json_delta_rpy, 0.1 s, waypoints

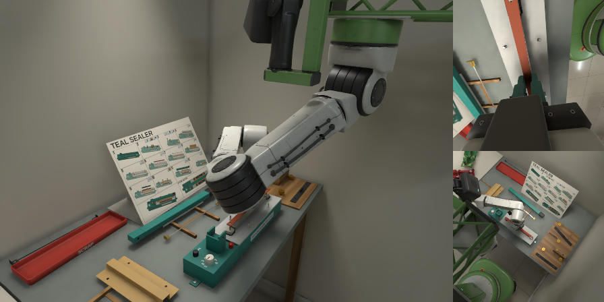R 579 -3 99, 0 0 -100, -100 0 0, 15. Base. Camera 208 762 617, 49 -79 -37, -84 -54 3

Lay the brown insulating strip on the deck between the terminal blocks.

{"arm": {"position": {"x": 0.0, "y": 0.0, "z": -6.0}, "grip": 0.00}, "base": {"forward": -0.2, "left": -0.1, "turn_left": 0.0}}
